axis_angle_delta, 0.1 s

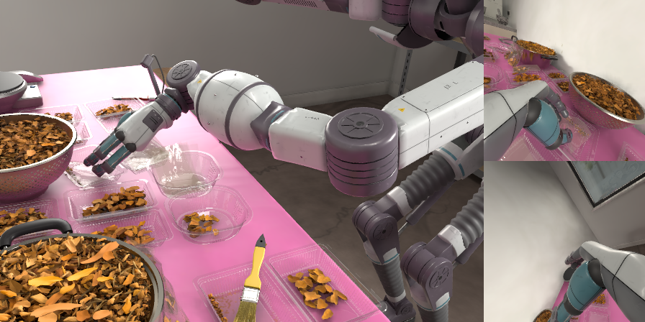R 652 -298 1194, 91 20 -36, 22 -98 0, 119, tips 21 -14 152, 30 130 154, 6 130 155. L 915 -166 802, 69 -34 -64, -45 -89 0, 26, tips 21 -35 153, 29 -81 154, 6 -81 154. Camera 1079 800 1330, -41 -77 -49, -90 44 5

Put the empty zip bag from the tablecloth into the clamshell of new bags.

right thumb: 0.0 0.0 0.0
left position: -0.2 0.1 0.3; gripper: 2.7; thumb: 0.0 0.0 0.0; index: 0.0 0.0 0.0; middle: 0.0 0.0 0.0
